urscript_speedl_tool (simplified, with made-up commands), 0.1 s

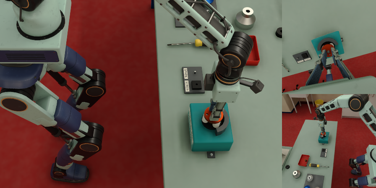R 220 996 581, -1 100 0, -4 0 -100, 20. Base. Camera 1891, 0 84 54, 100 -1 0

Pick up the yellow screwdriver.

speedl(in_tool([0.003, -0.040, -0.053, -0.01, -0.01, -0.69]), a=5)
rq_move(143)
set_base([0.000, 0.000, 0.00])
